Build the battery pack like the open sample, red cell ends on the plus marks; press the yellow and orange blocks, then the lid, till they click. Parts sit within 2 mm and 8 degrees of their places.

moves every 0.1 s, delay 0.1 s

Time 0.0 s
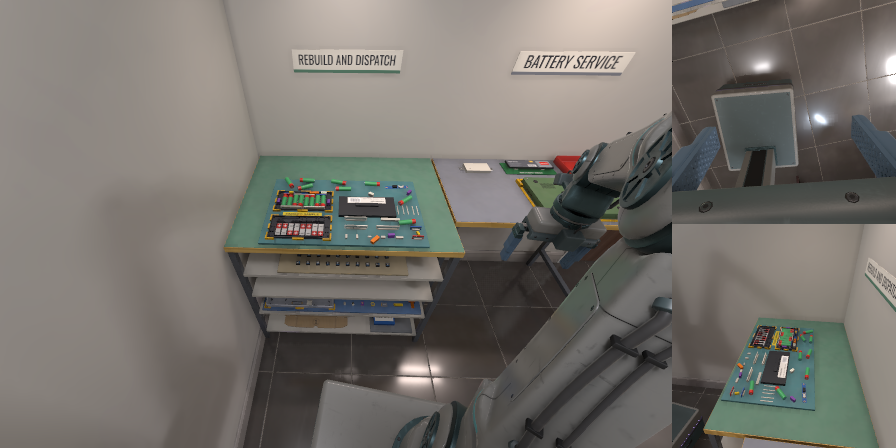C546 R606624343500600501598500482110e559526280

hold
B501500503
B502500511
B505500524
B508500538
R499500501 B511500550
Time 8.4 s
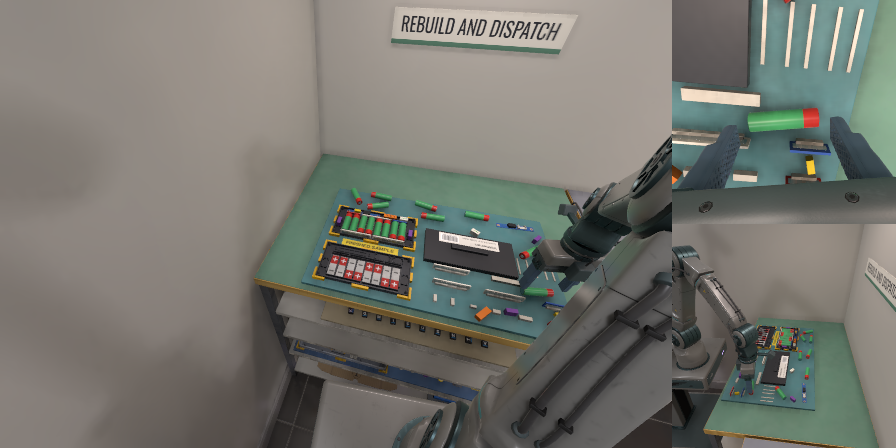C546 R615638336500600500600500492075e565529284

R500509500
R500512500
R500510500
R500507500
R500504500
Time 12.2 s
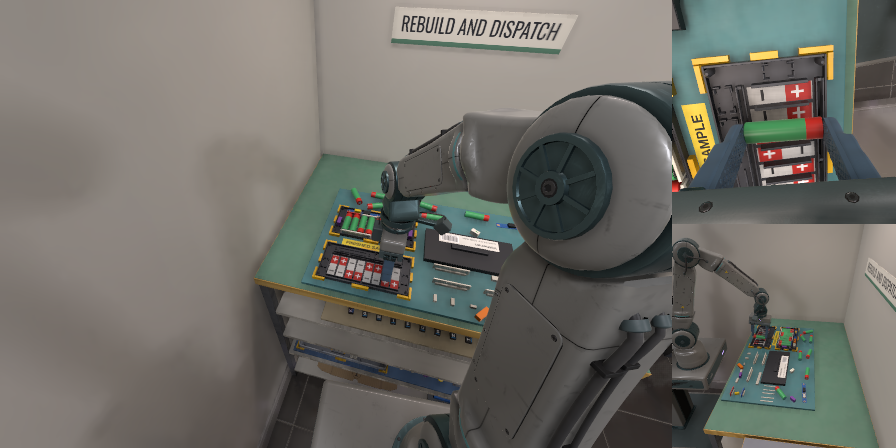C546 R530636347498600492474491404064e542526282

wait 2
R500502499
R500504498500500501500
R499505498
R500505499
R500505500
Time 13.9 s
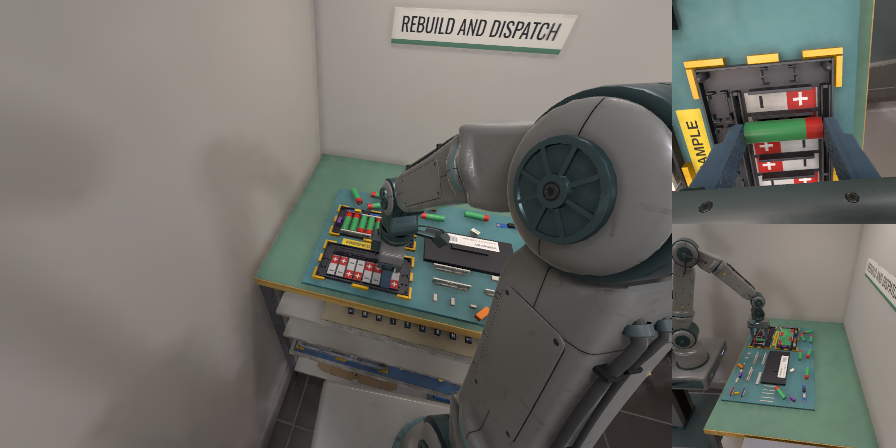C546 R530642347499600500474500403064e542525281

R500506499
R500505500
R500504500
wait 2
R500502500
R500501500500500500510
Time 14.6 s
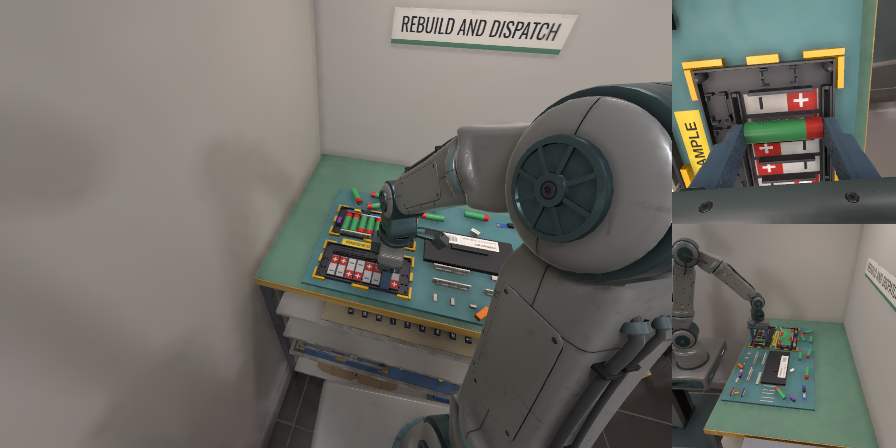C546 R530643347500600500474500403066e541525282

R500500500500500500508
R500499500
R500493500
R502488499
R513484495500499500500
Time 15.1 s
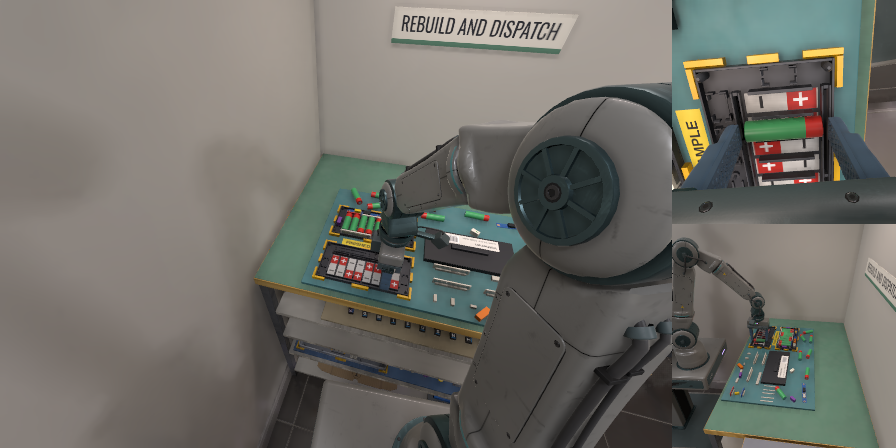C546 R531640346500600500474500403072e542525280

R526485490500499500460
R542488485500498500460
R553491481499498500477
R559495478499498500500
R560497478500498500500
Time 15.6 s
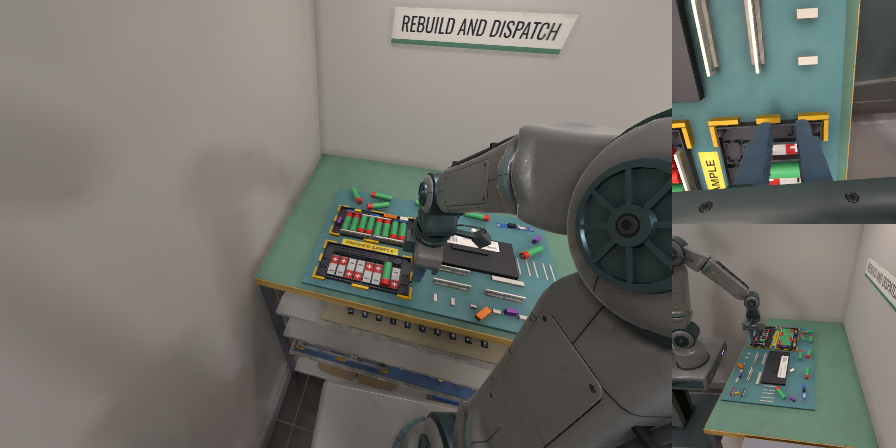C546 R552635339499600500477500403019e545523269

R560500478500498500500
R560501478499498499500
R560502478499497499500
R558503478
R551505481500498500500
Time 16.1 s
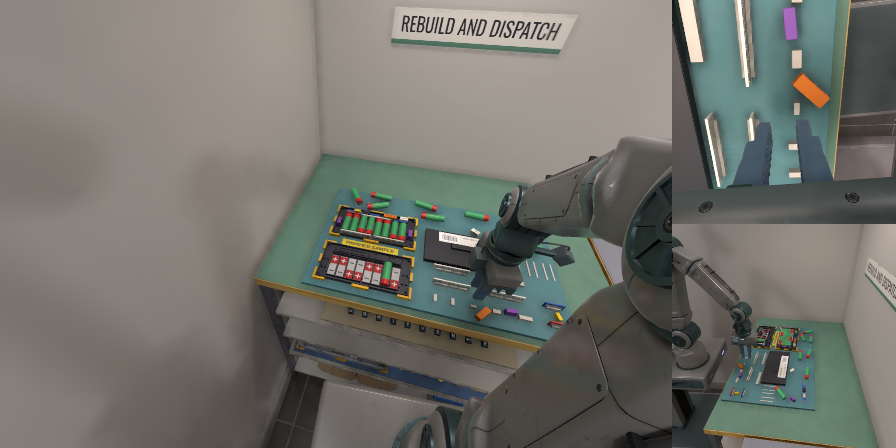C546 R582635328499600500481500402019e549523267

R542507485
R529507490500499499500
R518506494
R508504497
hold
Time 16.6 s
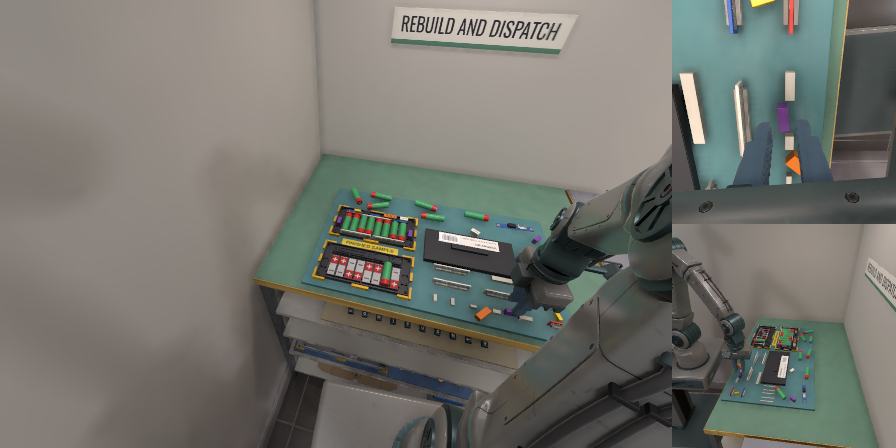C546 R595638323500600500482500402019e552524271

hold
hold
hold
R500504501500499500500
R500509501
R500512500
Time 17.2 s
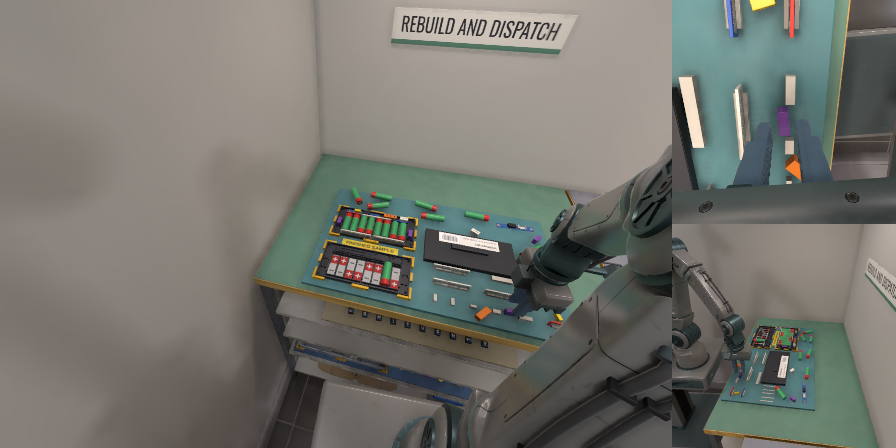C546 R595640323500600500483500401019e553524272

R499510500
R499507500
R500504500
hold
hold
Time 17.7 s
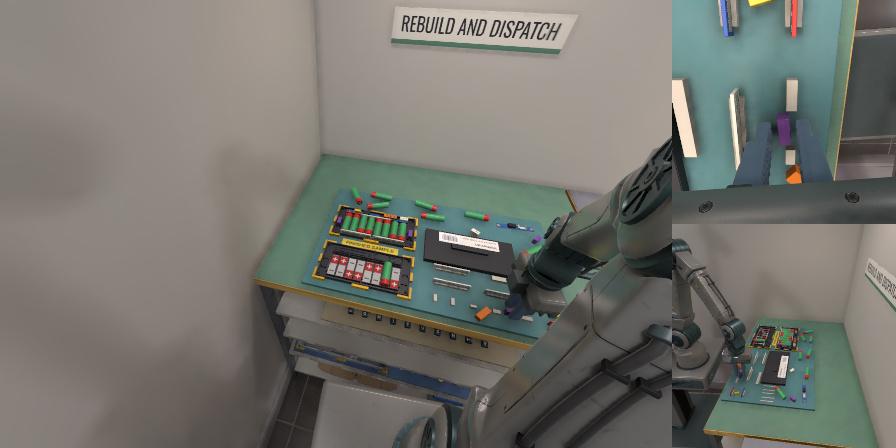C546 R595643323500600500483500401019e554524274

R500500500500500500487
hold
hold
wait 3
R500497500
R500493500
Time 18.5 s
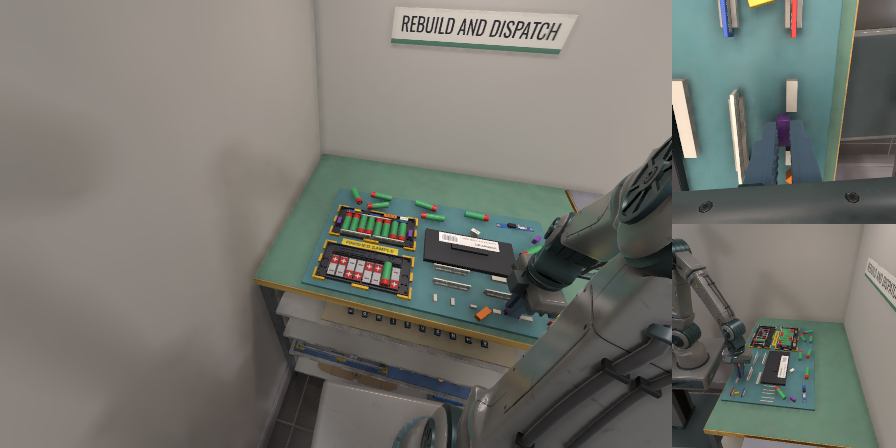C546 R595643323500600500483500401009e554524274

R500488500
R498485501500498500500
R490483504500492500500
R479482508500483500500
R466485513500473500500
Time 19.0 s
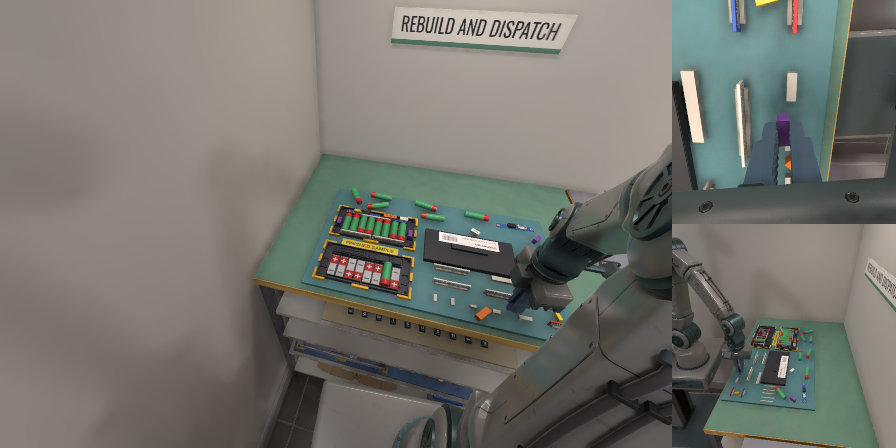C546 R593637324500600500490500400009e550523268

R456489517500466500500
R451495519500462500500
R450497519500461500500
R450499519500461501500
R450501519500461501500
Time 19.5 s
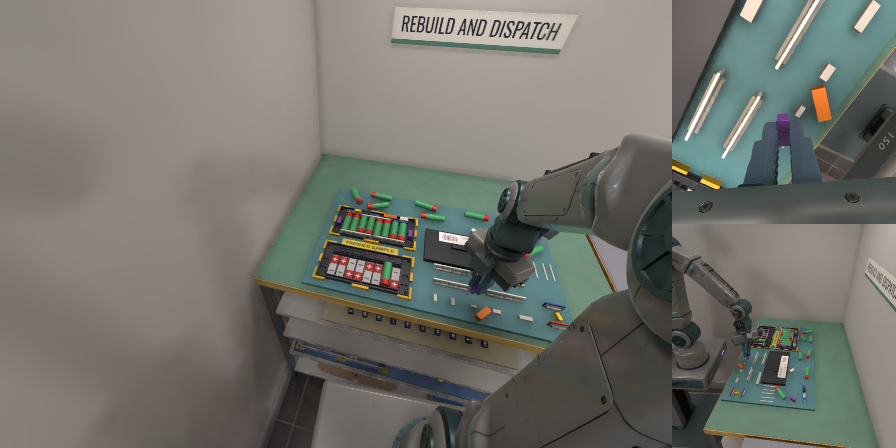C546 R570632333501600500550500413009e546523265

R450503519500461501500
R451505519500462500500
R457506517500466500500
R465508513500472501500
R476508509500481501500
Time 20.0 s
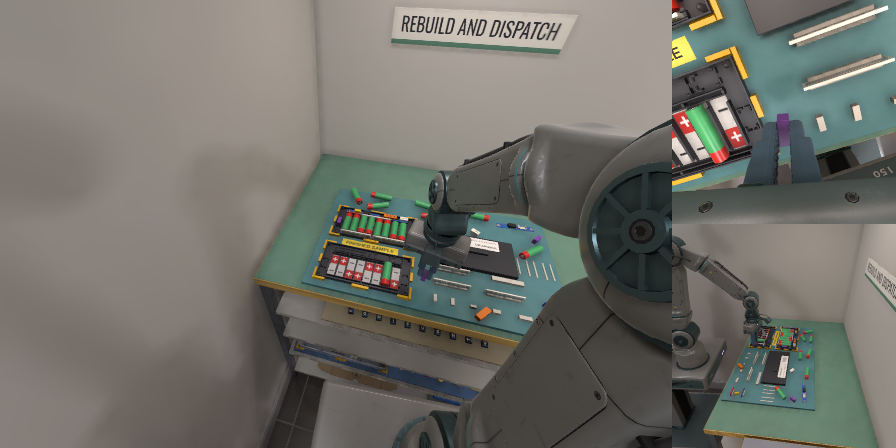C546 R546635342500600500592500461009e544523272

R486508505500489501500
R494505502
hold
R500500500500500500500
hold
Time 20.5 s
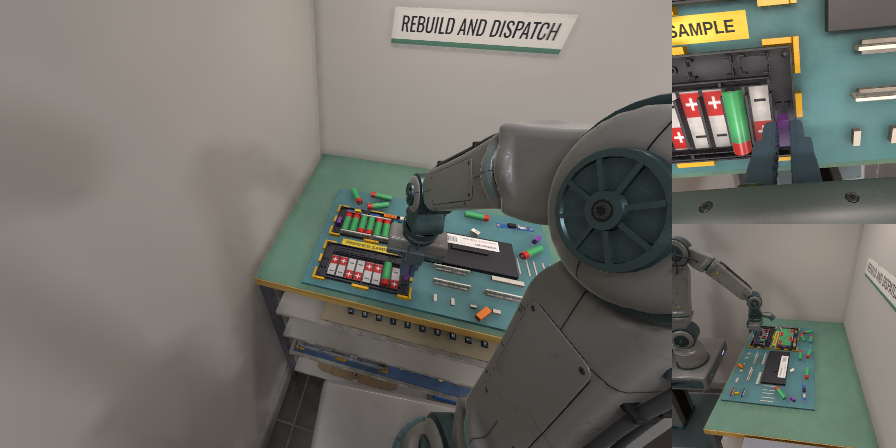C546 R541637344500600500597500474009e544524275

hold
R500501500501500500500
R501503500503500499500
R501505500503500499500
R500505500
R500506501
R500506500
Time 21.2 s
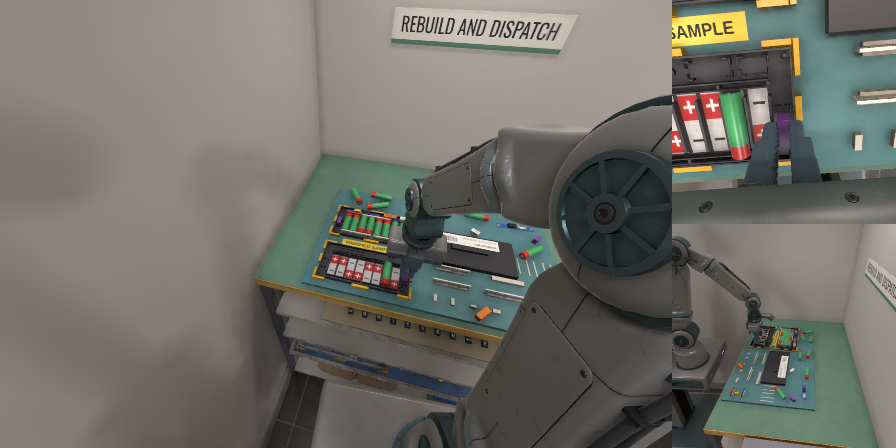C546 R541639344500600503597500474009e544524275

R500506500
R500505500
R500505500
R501505500
R500505500
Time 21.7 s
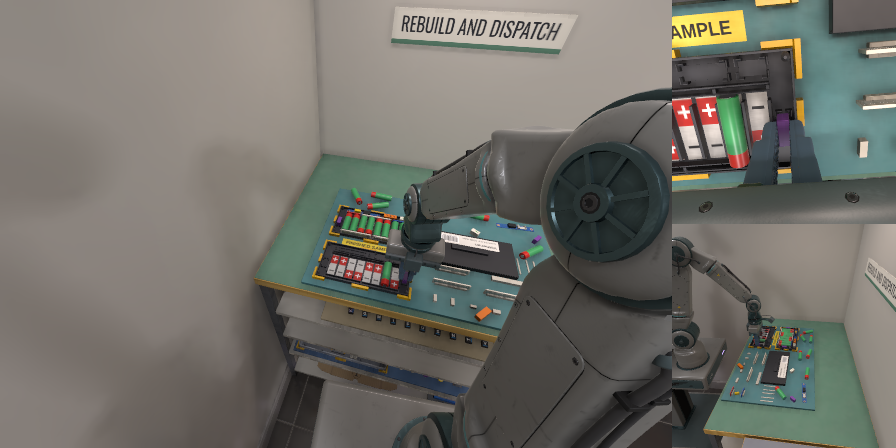C546 R541642344500600503597500474009e544524277

hold
hold
R500500500500500500508
R500499500
R500494500
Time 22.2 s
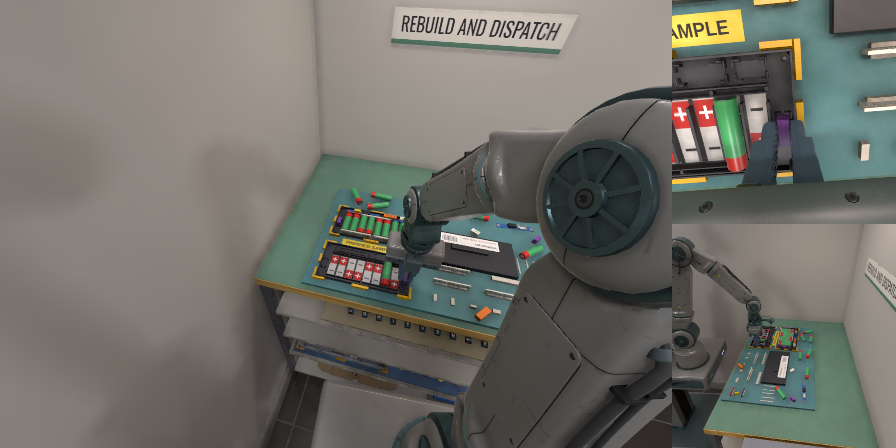C546 R541643344501600503597500474017e544524277

R501487502
R505484512500501500500
R511484526500503500540
R518488543499505500540
R522492553499506500529
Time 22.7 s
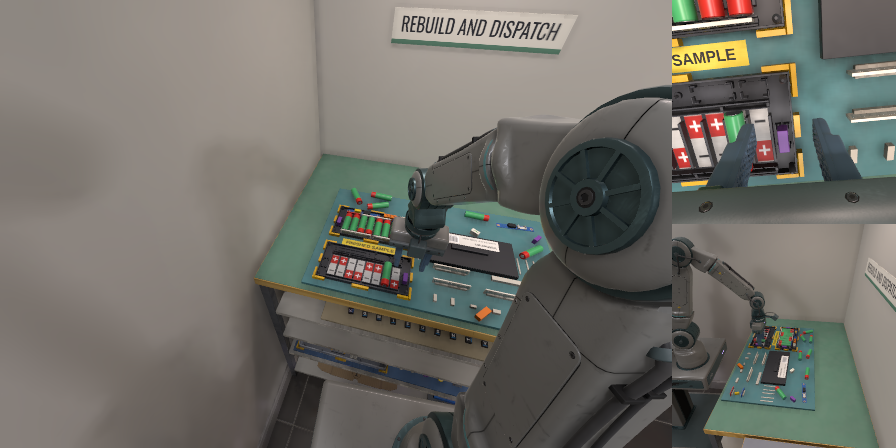C546 R545636353500600503596500471057e545525281

R525496559499506500500
R526498560500506500500
R526499560500506500500
R525501560500506500500
R525502560500506500500
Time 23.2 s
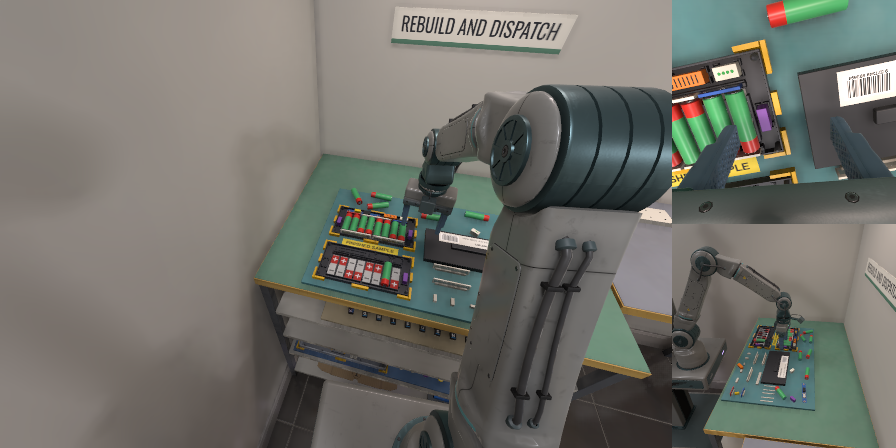C546 R557634383500600501592500461075e549535305

R525504559500506500500
R522505552500505500500
R517506543500504500500
R511506529500503500500
R507506517
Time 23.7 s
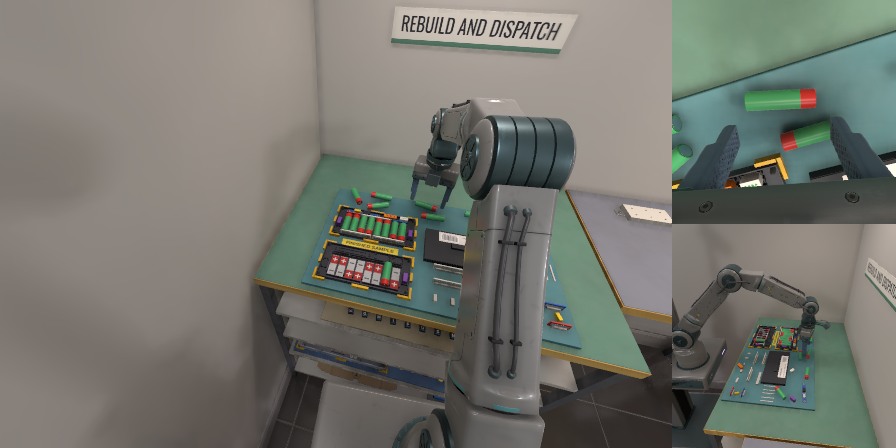C546 R568638408500600499588500453075e554551325

R504504507
hold
hold
hold
hold
R499504500500501500500
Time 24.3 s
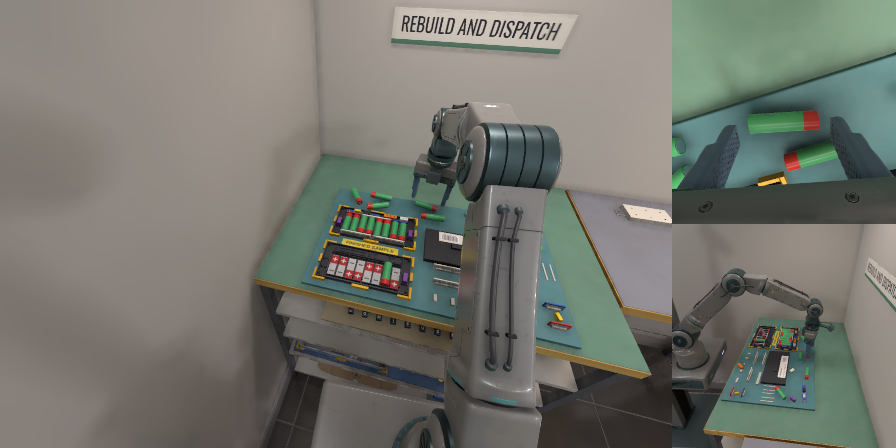C546 R568638409500600500588500453075e554553327

R499509499500502500500
R499511499500502500500
R500510499
R500507499500501500500
R500505500
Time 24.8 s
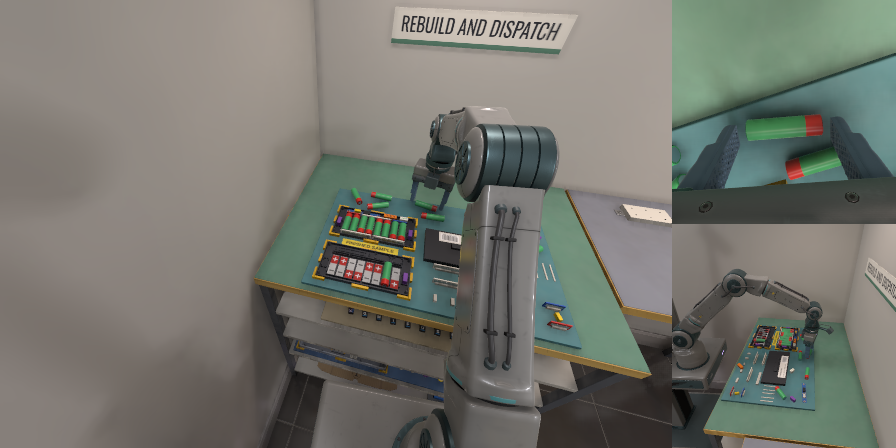C546 R568643409500600500587500451075e554553327

hold
hold
hold
R500500499500500500480
hold
hold
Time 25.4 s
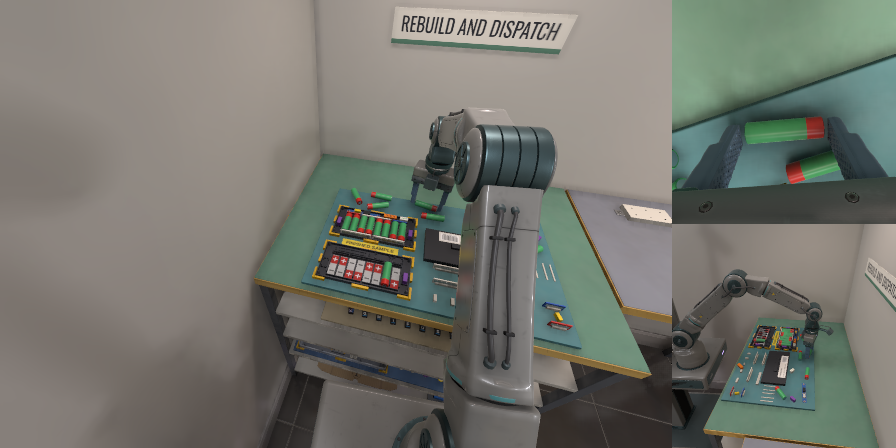C546 R568643409500600500587500451064e554554327

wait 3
R500497500
R500493500
R500487500
R499484498500501500500
R494482489500507499500
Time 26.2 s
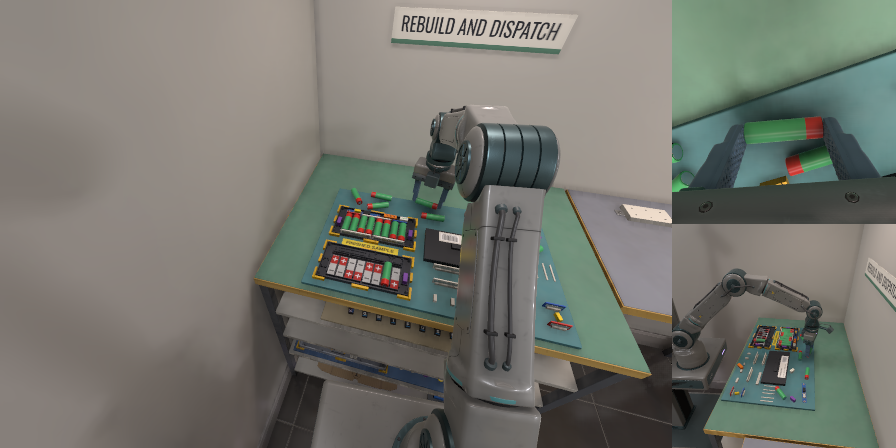C546 R568639408500600500587500450064e554552326

R488481476500514499500
R479484460499523499500
R474488449499531499500
R470493442498535499500
R470495440498535499500
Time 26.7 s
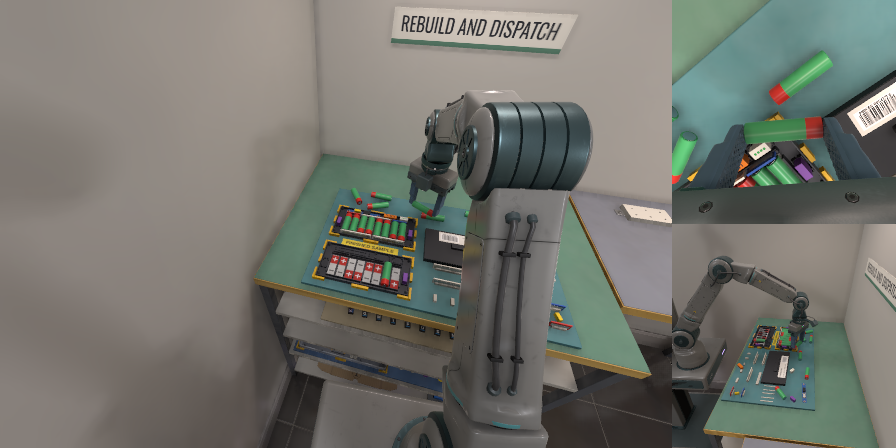C546 R556632385501600498554497416064e545538310

R470498440497535499500
R469500441497536499500
R469502441497536500500
R471504442498534500500
R475506449498530500500
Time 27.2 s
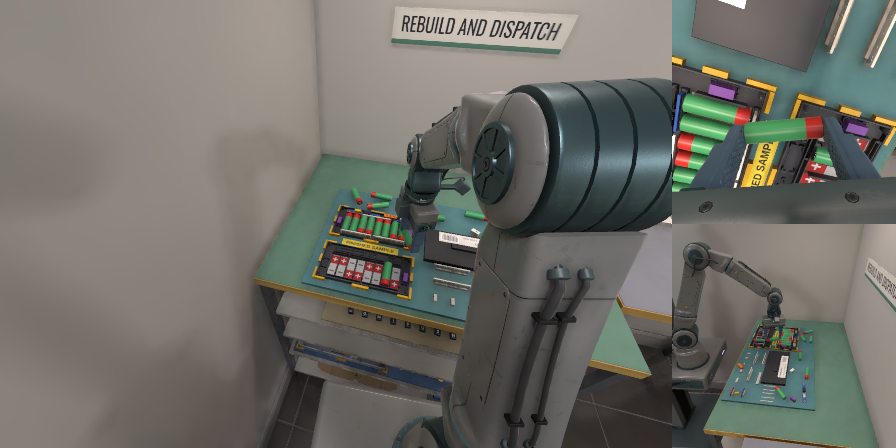C546 R542633358500600494501494400064e539527288

R478508458498525500500
R485508473498517501500
R492507484499510501500
R497504494500505500500
hold
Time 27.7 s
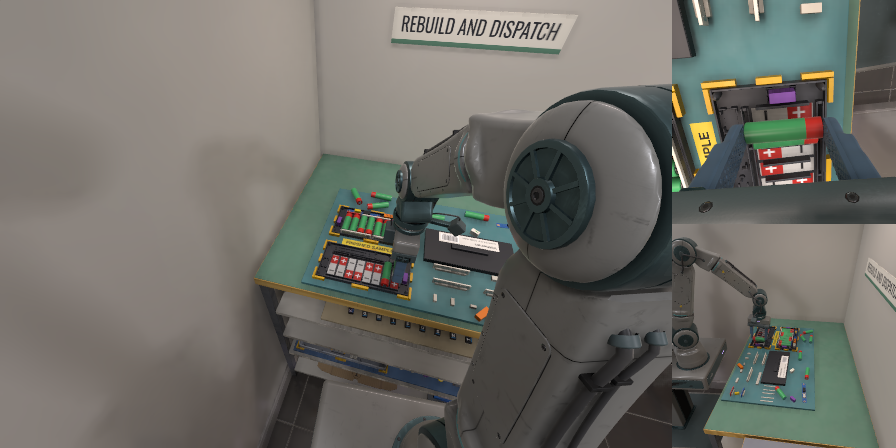C546 R536636345497600492474492404064e540525279

R500500500500500500500
hold
R500500500
R500501500
R500503501
R500505501
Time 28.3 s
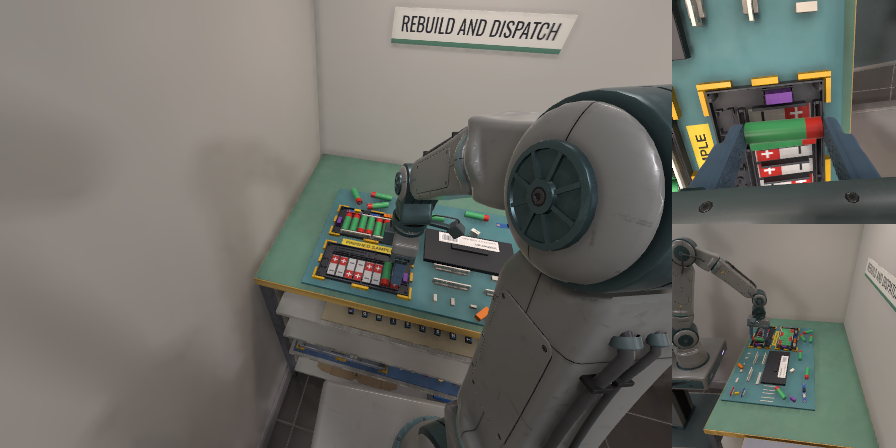C546 R536637345497600492474492404064e540525280

R500505500
R500505500
R500504500
R500505500
R500504500
